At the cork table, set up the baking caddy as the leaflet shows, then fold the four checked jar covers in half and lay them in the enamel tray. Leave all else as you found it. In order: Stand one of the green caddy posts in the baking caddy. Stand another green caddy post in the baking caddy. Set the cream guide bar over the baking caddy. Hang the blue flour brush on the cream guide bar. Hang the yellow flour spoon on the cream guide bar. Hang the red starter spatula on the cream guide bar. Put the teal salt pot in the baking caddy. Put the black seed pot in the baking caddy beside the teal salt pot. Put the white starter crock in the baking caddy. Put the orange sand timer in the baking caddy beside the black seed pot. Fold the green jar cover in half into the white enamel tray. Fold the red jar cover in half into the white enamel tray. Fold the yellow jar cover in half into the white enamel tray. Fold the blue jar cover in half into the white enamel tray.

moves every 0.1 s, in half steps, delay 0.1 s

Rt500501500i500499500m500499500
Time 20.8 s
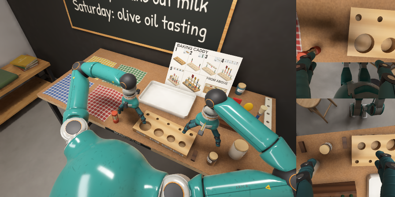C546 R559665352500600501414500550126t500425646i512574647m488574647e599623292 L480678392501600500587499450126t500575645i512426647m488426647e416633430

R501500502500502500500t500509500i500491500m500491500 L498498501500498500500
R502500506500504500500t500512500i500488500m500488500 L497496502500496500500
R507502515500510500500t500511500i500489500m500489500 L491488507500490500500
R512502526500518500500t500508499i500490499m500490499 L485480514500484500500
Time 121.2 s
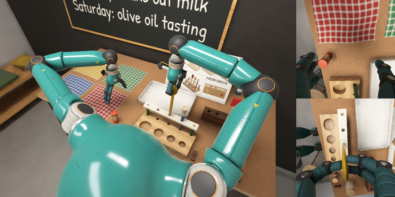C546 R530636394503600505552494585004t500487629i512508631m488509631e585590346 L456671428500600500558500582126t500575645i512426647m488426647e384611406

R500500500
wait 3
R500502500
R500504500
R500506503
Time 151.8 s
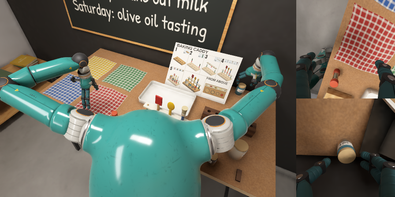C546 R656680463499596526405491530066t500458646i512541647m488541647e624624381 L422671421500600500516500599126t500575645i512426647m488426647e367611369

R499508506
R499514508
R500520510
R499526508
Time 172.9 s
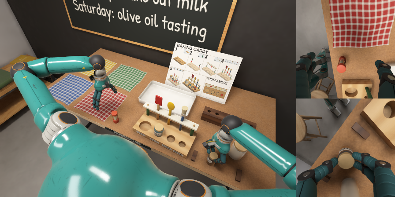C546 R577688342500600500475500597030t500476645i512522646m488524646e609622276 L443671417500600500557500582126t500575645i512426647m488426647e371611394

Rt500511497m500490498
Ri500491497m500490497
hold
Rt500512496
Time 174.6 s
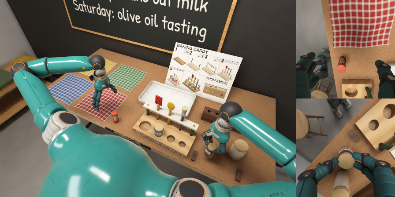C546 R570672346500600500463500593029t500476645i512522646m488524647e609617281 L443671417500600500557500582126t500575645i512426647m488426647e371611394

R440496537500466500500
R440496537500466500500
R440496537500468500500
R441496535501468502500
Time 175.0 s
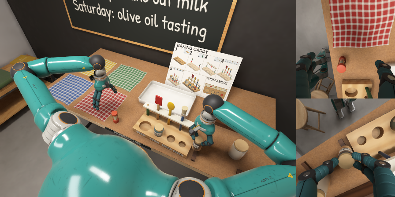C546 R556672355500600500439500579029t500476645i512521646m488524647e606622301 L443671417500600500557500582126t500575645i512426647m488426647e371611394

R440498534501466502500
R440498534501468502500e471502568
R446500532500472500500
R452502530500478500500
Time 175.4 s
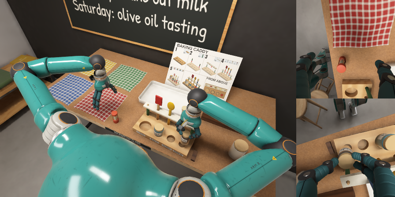C546 R543671363500600500422500562029t500476645i512521646m488524647e600623316 L443671417500600500557500582126t500575645i512426647m488426647e371611394

R461508525501486502500
R469512519
R474516515500498500500
R475516514
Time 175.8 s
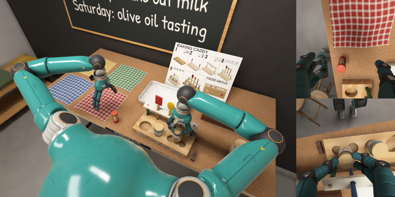C546 R536673367500600500418500557029t500476645i512521646m488524647e596625322 L443671417500600500557500582126t500575645i512426647m488426647e371611394

R478516514
R481514512
R488510507
R494504505
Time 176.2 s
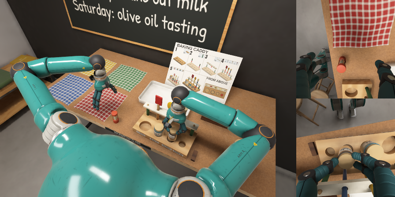C546 R532677370500600500418500557029t500476645i512521646m488524647e592627328 L443671417500600500557500582126t500575645i512426647m488426647e371611394

hold
R500500500
R500500500
hold
Ri500490497
R500502500
R500504500502500499500
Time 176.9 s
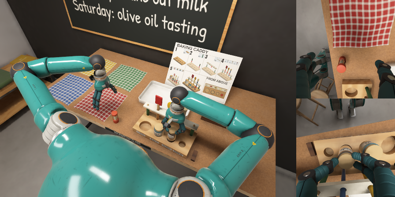C546 R531677370500600500418500557029t500476645i512521646m488524647e592628328 L443671417500600500557500582126t500575645i512426647m488426647e371611394

R499508498503500500500
R499510498
R500512500503500500500
R500514500
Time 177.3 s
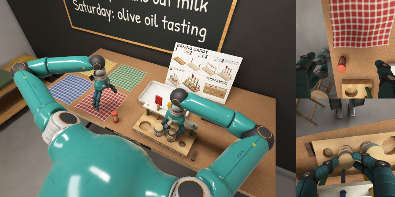C546 R531679370500600502418499557029t500476645i512521646m488524647e593629327 L443671417500600500557500582126t500575645i512426647m488426647e371611394

R500514500
R500514500
R500516500
R500516500
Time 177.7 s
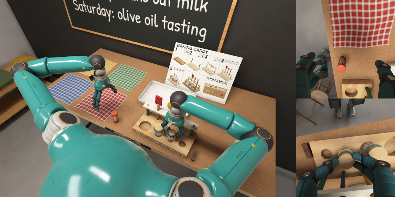C546 R531683370500600502418499557029t500476645i512521646m488524647e593631327 L443671417500600500557500582126t500575645i512426647m488426647e371611394

R500514500
R500514500
R500512500
R500508500
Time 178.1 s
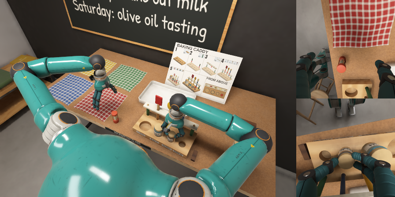C546 R531685370500600502418498557029t500476645i512521646m488524646e593633327 L443671417500600500557500582126t500575645i512426647m488426647e371611394

R500508500
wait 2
R500504500
R500502500t500512496i500493498m500490497
R500500500t500504499i500498499m500496499
Rt500499500i500501500m500501500
Rt500498500i500502500m500502500
Rt500497500i500503500m500503500
Rt500496500i500504500m500504500
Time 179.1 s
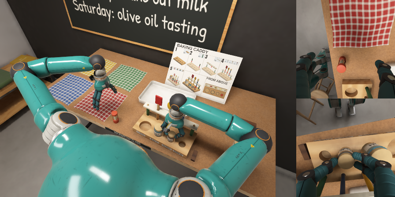C546 R531685370500600502418499557033t500474645i512523646m488526647e593633327 L443671417500600500557500582126t500575645i512426647m488426647e371611394

Rt500493500i500508500m500506500
Rt500495500m500504500
hold
Rm500501500
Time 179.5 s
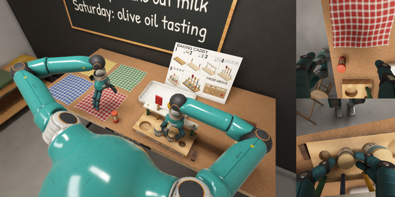C546 R531685370500600502418499557045t500468645i512530646m488531647e593633327 L443671417500600500557500582126t500575645i512426647m488426647e371611394

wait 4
R500498500
R500492500
R500480500
R502468499
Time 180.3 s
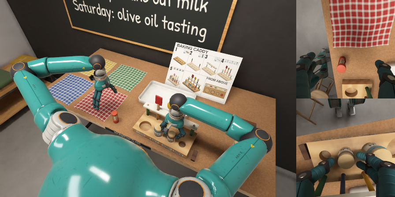C546 R531684370500600502418499557046t500468645i512531646m488531647e593632327 L443671417500600500557500582126t500575645i512426647m488426647e371611394

R500462497
R500460497t500495500i500505500m500505500
R511462491500494500500t500487500i500513500m500513500
R525466486499490498500t500487500i500514500m500514500
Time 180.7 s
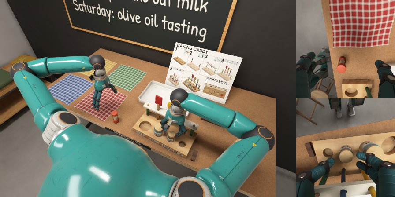C546 R531676369500600502417498556051t500465645i512533646m488533647e593627326 L443671417500600500557500582126t500575645i512426647m488426647e371611394

R543476474497482500500m500510500
R561482465498474501500i500505500e539484437
R572486459500470500500t500498500e541482423
R574484458499470498500
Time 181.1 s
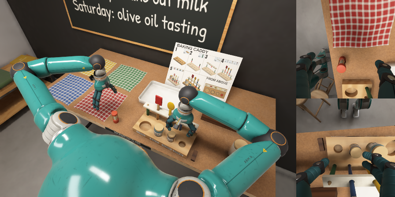C546 R542671363499600501410499543074t500454645i512545646m488545647e601623314 L443671417500600500557500582126t500575645i512426647m488426647e371611394

R572486459499470498500
R571488461497470500500t500496500i500504500m500504500
R567490469497470500500t500494500i500506500m500506500
R562494479499468498500
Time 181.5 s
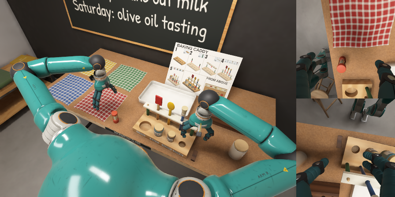C546 R558668354499600500402499521078t500452645i512547646m488547647e607621297 L443671417500600500557500582126t500575645i512426647m488426647e371611394

R555498490499468498500
R550500496500468500500
R548502500500468500500
R548502500502468499500
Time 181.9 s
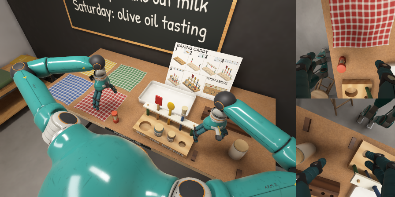C546 R570667352499600500400499497086t500448645i512551646m488551647e608620289 L443671417500600500557500582126t500575645i512426647m488426647e371611394

R548502500502468499500
R548502500500468500500
R547502502499468498500
R548502500500468497500
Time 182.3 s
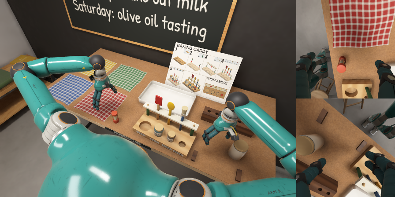C546 R579667352499600500403499476086t500448645i512551646m488551647e609620285 L443671417500600500557500582126t500575645i512426647m488426647e371611394

R548502500502468499500
R548502500500468500500
R548502500500468500500
R548502500500468500500
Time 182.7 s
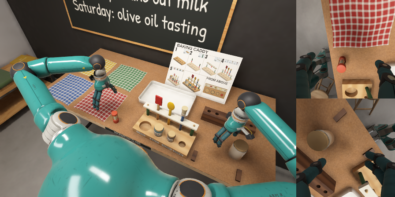C546 R590668352500600500412500453086t500448645i512551646m488551647e609620281 L443671417500600500557500582126t500575645i512426647m488426647e371611394

R548500500500466500500e500494490
R548500500500466500500e499494493
R548502500502468499500
R547504502502470499500
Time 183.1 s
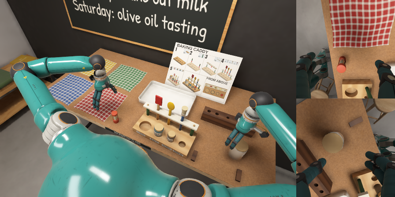C546 R601668353499600500428499431086t500448645i512551646m488551647e609619279 L443671417500600500557500582126t500575645i512426647m488426647e371611394

R541506501499472498500
R534510501499476498500
R521516501500486500500
R510520500502494499500
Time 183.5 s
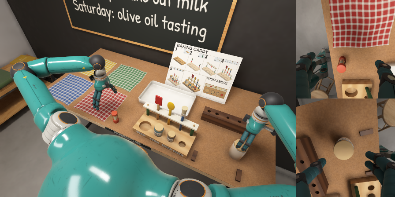C546 R610670353500600499442499418086t500448645i512551646m488551647e609621279 L443671417500600500557500582126t500575645i512426647m488426647e371611394

R503516500
R500508500500500500500
hold
hold
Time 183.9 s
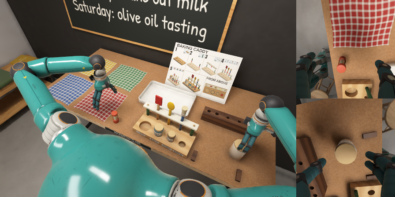C546 R611672353500600500444500417086t500448645i512551646m488551647e609621279 L443671417500600500557500582126t500575645i512426647m488426647e371611394

hold
R499506498t500505500i500498500m500499500
R500512500t500509500i500495500m500496500
R500522500t500504500i500498500m500499500
R500528500t500505500i500496500m500497500
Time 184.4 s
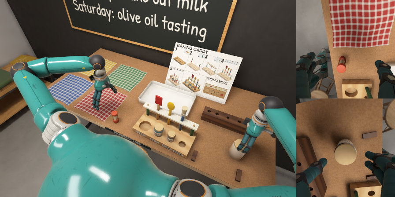C546 R611674353500600500444500417078t500454645i512548646m488549647e609622279 L443671417500600500557500582126t500575645i512426647m488426647e371611394

R500532500t500497500i500500501m500499500
R500530503
R500524503i500501500
R500516500t500498500
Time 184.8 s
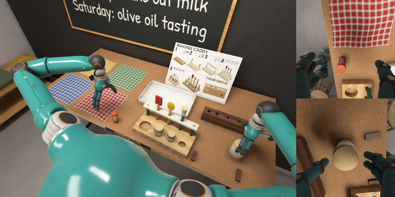C546 R611681353500600500444500417079t500452645i512548647m488548647e609625279 L443671417500600500557500582126t500575645i512426647m488426647e371611394

hold
hold
hold
Rt500505500i500495500m500495500
hold
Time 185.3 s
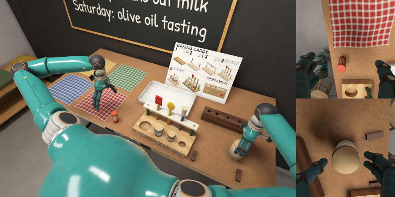C546 R611682353500600500444500417080t500451645i512548647m488548647e609625279 L443671417500600500557500582126t500575645i512426647m488426647e371611394

Ri500495500m500495500
Rt500502500i500495500m500495500
Rt500504500i500495500m500495500
Rt500504500i500495500m500495500
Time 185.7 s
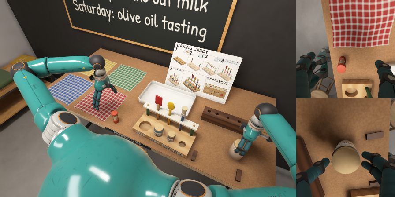C546 R611682353500600500444500417069t500456645i512542646m488542647e609625279 L443671417500600500557500582126t500575645i512426647m488426647e371611394

Rt500505500i500495500m500495500
Rt500505500i500495500m500495500
Rt500505500i500495500m500495500
Rt500505500i500499500m500495500
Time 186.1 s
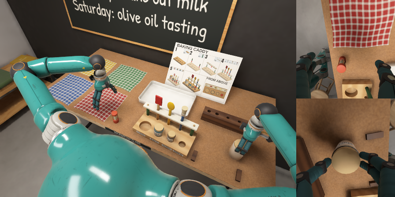C546 R611682353500600500444500417058t500461645i512537647m488537647e609625279 L443671417500600500557500582126t500575645i512426647m488426647e371611394

Rt500505499i500496499m500496499
Rt500517497i500487498m500487498
Rt500528492i500478495m500479495
Rt500531490i500476494m500476494
Rt500532490i500475494m500475494
hold
Rt500531490m500475493
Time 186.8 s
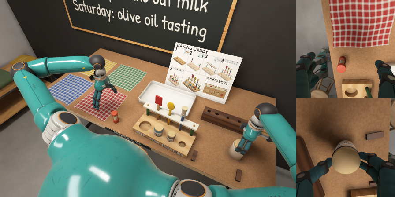C546 R611682353500600500444500417053t500465645i512535646m488534646e609625279 L443671417500600500557500582126t500575645i512426647m488426647e371611394

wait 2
R500496500
R500492500
R500478500
R500466500
R498460501
R494458502500504500500
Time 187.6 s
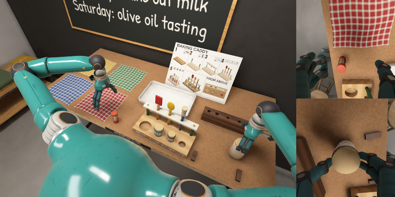C546 R611677353500600500444500417053t500465645i512535646m488534646e609623279 L443671417500600500557500582126t500575645i512426647m488426647e371611394

R483464501500514500500
R473472501500522500500
R466480501500528500500e499486506
R461484502500532500500
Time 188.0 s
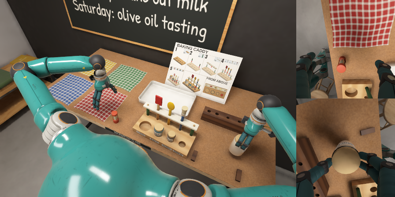C546 R606671353500600500434500425053t500465645i512535646m488534646e609621279 L443671417500600500557500582126t500575645i512426647m488426647e371611394

R460484501500534500500
R460482501500534500500
R458486502498532501500
R458484502498532501500
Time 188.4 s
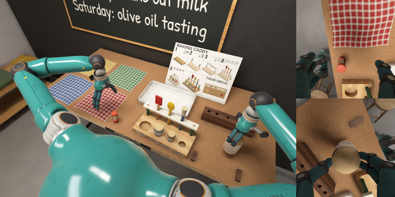C546 R598668353500600500417500444053t500465645i512535646m488534646e609620281 L443671417500600500557500582126t500575645i512426647m488426647e371611394

R460484501500534500500
R460484501500534500500
R460484501501532502500
R461484502501532502500
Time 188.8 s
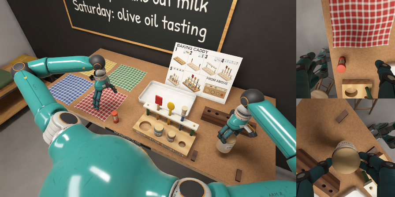C546 R589665354500600500406500466053t500465645i512535646m488534646e609619283 L443671417500600500557500582126t500575645i512426647m488426647e371611394

R461486502498534501500
R460484501498534501500
R458484502500532500500
R460484501500532500500
